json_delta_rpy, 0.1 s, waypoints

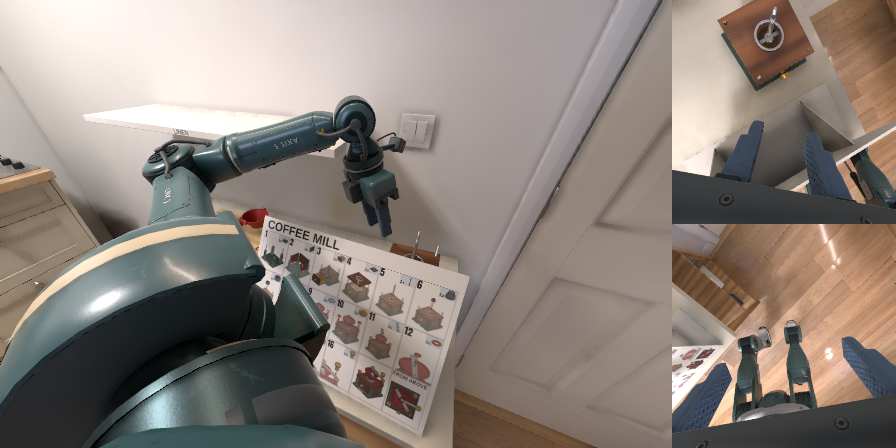R 391 -143 418, 0 0 -100, 0 -100 0, 110. L 371 370 279, 24 -15 -96, -17 -98 11, 41. Base. Head 57 34. Camera 77 74 559, 45 69 -56, 84 -54 0

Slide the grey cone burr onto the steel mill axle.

{"right": {"position": {"x": 0.0, "y": 0.0, "z": -0.4}, "rotation": {"roll": 0.0, "pitch": -0.1, "yaw": 0.0}}, "left": {"position": {"x": -57.3, "y": 69.9, "z": 27.5}, "rotation": {"roll": -4.3, "pitch": -7.9, "yaw": 26.4}}, "base": {"forward": 0.0, "left": -0.3, "turn_left": 0.0}, "head": {"pan": -0.2, "tilt": 0.0}}
